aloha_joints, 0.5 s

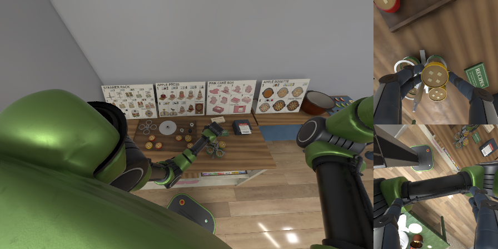R joints -4 76 129 -3 115 2, 274 -204 1500, 0 0 -100, 100 0 0, 126, tips 0 -75 146, 12 74 147, -12 74 147. L joints -13 10 89 -12 -61 -161, 589 123 881, 0 0 -100, 100 6 0, 43, tips 0 30 145, 12 -30 147, -12 -30 147. Torso joints 709. Base. Head 33 54. Camera 97 39 1706, 49 32 -81, 54 -84 0
[-0.228, 0.177, 1.552, -0.207, -1.057, -2.818, 0.34, 0.000, 0.030, 0.145, 0.012, -0.030, 0.147, -0.012, -0.030, 0.147, -0.069, 1.330, 2.256, -0.048, 2.001, 0.033, 1.00, 0.000, -0.075, 0.146, 0.012, 0.074, 0.147, -0.012, 0.074, 0.147, 0.709, 0.000, 0.000, 0.000, 0.576, 0.942]

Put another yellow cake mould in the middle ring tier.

[-0.229, 0.179, 1.532, -0.206, -1.035, -2.814, 0.22, 0.000, 0.017, 0.141, 0.012, -0.020, 0.145, -0.012, -0.019, 0.144, -0.069, 1.329, 2.255, -0.049, 2.002, 0.033, 1.00, 0.000, -0.075, 0.146, 0.012, 0.074, 0.147, -0.012, 0.074, 0.147, 0.709, 0.000, 0.000, 0.000, 0.575, 0.942]
